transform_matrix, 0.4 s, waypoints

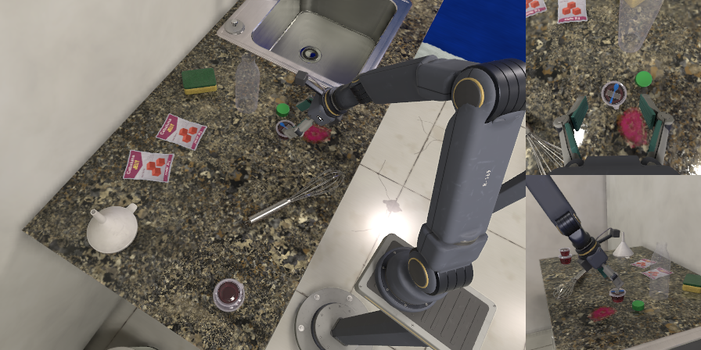R 528 -183 82, 54 15 -83, 26 -97 0, 82. Camera 318 311 821, 22 -38 -90, -79 -61 7
matrix: 0.803 0.261 0.535 0.528 0.215 -0.965 0.149 -0.183 0.555 -0.005 -0.832 0.082; gripper: 0.082

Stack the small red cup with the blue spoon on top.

matrix: 0.804 0.241 0.544 0.545 0.200 -0.971 0.134 -0.179 0.561 0.001 -0.828 0.038
